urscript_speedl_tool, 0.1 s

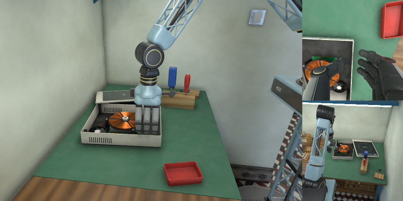R 2 443 707, 1 100 0, -3 0 -100, 30, tips 0 -28 176, 30 26 178, 0 26 178, -30 25 178. Base. Camera 557, 2 43 90, 100 -4 0

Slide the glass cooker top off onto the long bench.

speedl(in_tool([0.003, 0.005, 0.119, 0.06, 0.00, -0.03]), a=5)
rq_move(205)
set_thumb([0.000, 0.000, 0.000])
set_index([0.000, 0.000, 0.000])
set_middle([0.000, 0.000, 0.000])
set_ring([0.000, 0.000, 0.000])
set_base([0.000, 0.000, 0.00])
